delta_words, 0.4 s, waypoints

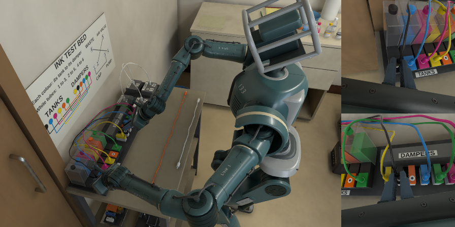R -229 911 830, -71 70 8, 11 0 99, 10. L -308 912 557, -58 70 41, 59 0 81, 10. Base. Camera 986, -2 71 71, 100 3 0

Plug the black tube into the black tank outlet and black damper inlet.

R down 11 tipaway 0 close 10 L down 11 tipaway 0 close 10 B500500500
